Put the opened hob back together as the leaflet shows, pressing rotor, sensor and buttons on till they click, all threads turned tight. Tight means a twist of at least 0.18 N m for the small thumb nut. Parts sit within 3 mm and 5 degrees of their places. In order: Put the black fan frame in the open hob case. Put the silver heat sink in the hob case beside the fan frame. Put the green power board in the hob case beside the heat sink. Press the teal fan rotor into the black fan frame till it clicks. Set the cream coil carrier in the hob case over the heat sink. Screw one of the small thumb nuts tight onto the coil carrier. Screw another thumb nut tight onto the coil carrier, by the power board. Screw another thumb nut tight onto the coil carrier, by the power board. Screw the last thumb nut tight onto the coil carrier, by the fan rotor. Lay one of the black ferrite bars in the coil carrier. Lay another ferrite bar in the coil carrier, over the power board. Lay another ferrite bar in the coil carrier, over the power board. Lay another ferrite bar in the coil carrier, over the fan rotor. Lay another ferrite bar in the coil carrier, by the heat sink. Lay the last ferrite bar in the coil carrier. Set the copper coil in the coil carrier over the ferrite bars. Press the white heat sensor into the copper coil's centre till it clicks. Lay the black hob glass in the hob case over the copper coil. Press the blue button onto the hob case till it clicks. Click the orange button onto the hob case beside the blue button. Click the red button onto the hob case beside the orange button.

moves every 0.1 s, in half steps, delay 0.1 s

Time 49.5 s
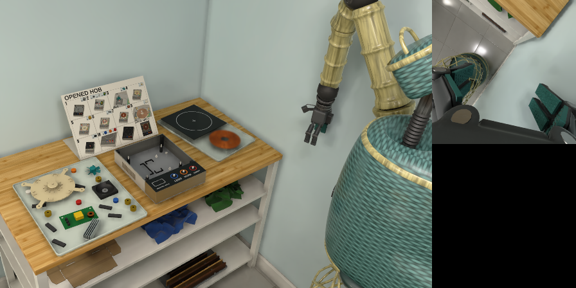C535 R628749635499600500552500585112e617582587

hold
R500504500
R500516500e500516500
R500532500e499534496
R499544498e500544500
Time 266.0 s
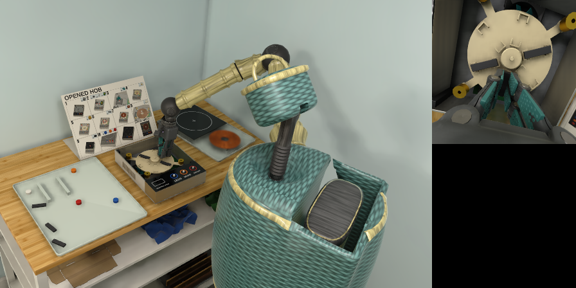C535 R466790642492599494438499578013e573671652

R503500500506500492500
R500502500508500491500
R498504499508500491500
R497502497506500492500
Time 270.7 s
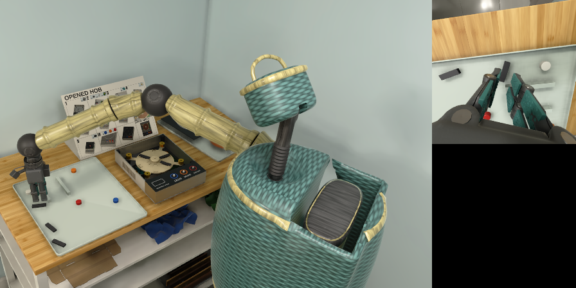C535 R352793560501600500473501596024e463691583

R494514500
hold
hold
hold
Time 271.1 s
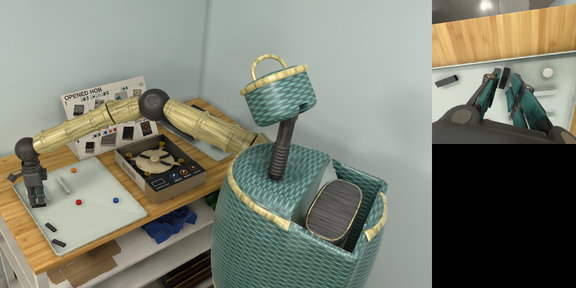C535 R351795560500600500473500596024e461694580

R500500500500502500500
hold
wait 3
R500498503
hold
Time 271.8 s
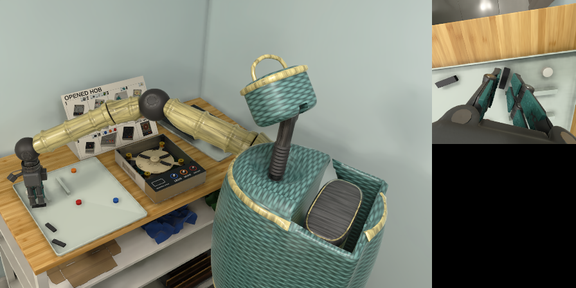C535 R351795559500600500474500596024e461694580

R502500501
hold
hold
R498512499500498500500
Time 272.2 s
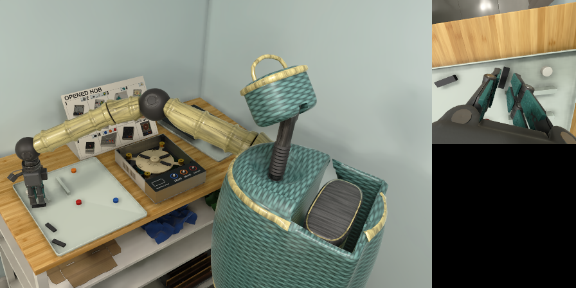C535 R351795560500600500474500596024e461694580

R497524497500496500500
R497530497
R497524500502498501500
R501514498
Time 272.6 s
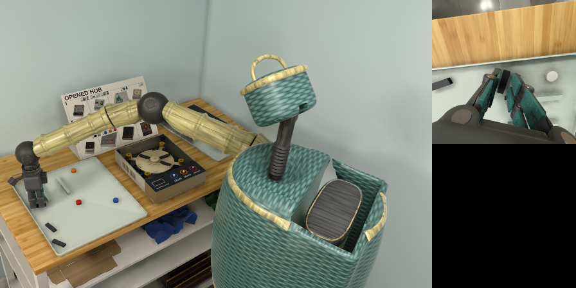C535 R350800560500600500472500596024e460697579

hold
hold
R500500500500500500486
hold
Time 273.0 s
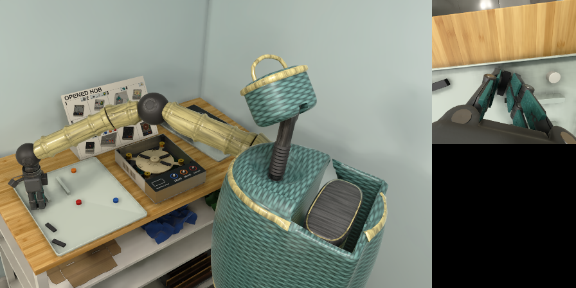C535 R350802560500600500471500596024e460698579

hold
R500498500
hold
R500498500500500500495
hold
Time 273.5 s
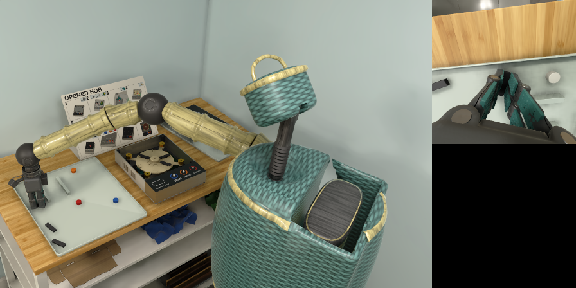C535 R350801560500600500471500596014e460698579

hold
R504482501
R514464509
R541456529500496500500e531450547
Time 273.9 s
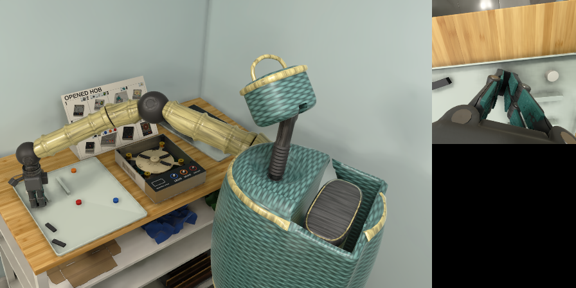C535 R351799560500600500471499596013e460697579

R569462548498492499500e550438574
R588472564498490499500e564434585
R598478570498488499500e571436586
R601482570498488499500e575444585
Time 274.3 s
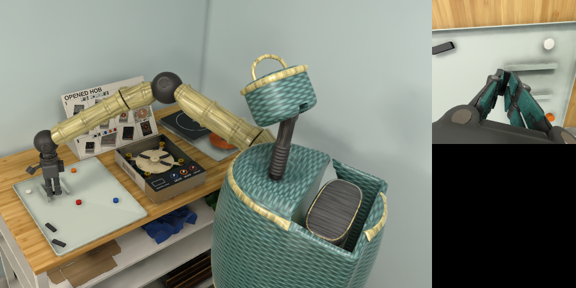C535 R366792571499600500466499594013e470683593

R601480570501488498500e579450580
R602480571500488497500
R601480570498488499500
R601480570498488499500e587462568
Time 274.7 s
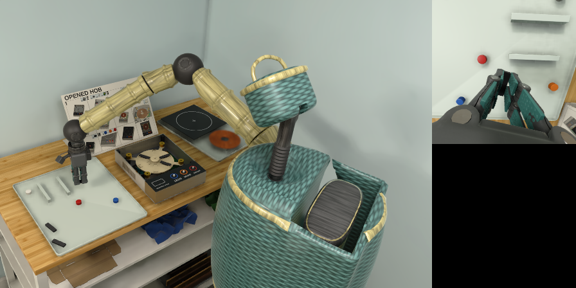C535 R388788586499600500457499590013e487671611

R601482570501488498500e589468565
R601482570501488498500e592474562
R602482571500488497500e597476559
R601480572500488497500e600480556
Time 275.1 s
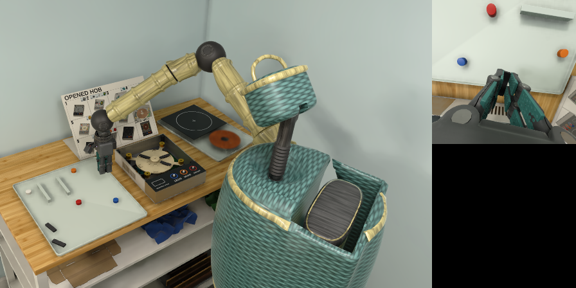C535 R410784602499600501449499586013e507664625

R601480570501488498500e604482551
R601482570501488498500e606486548
R598484567498488499500e604494544
R586498560498490499500e590502536
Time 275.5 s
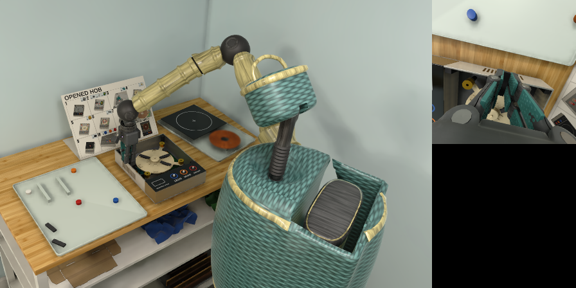C535 R430780615499600501442498582013e531660636

R568516547501492498500e566508527
R539530528e528514516
R512532510501498498500
R502528501
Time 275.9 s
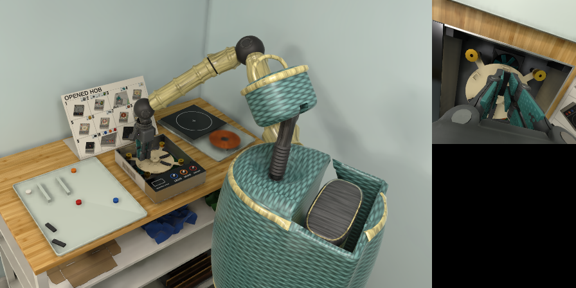C535 R444783626499600500438499578013e545661643

R501520498
hold
hold
R498498499
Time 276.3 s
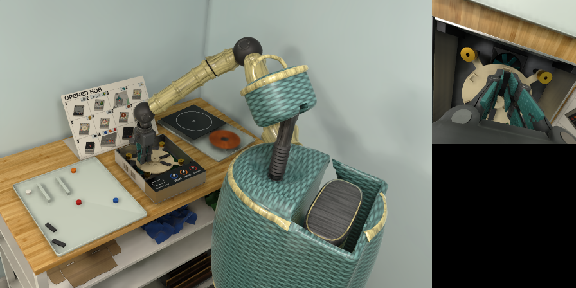C535 R445787626499600501437499578013e544663643

hold
hold
hold
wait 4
R500506497492500509500
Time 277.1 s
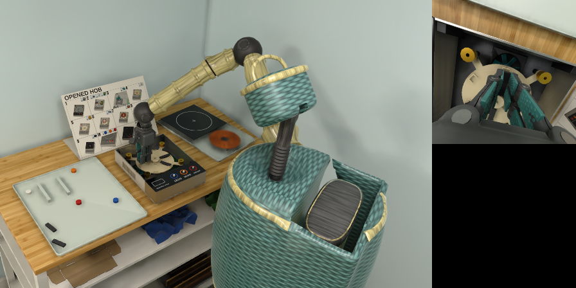C535 R445787626499600501437499578013e543663643

R498512496487502515500
R503514500490502512500
R504514501
R504510501498500499500
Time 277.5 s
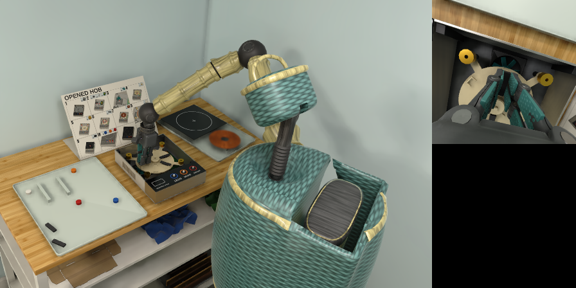C535 R445789626492600494438499578013e549667646

R503502503504500495500
R502500501506500492500
R500502497508500491500e473490488
R497504497508500491500
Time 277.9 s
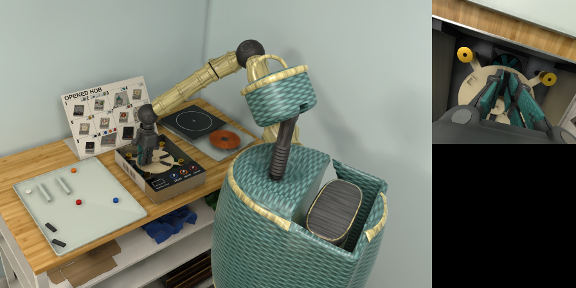C535 R445791626495600497438500578013e547666646

R497502497506500492500
hold
hold
hold
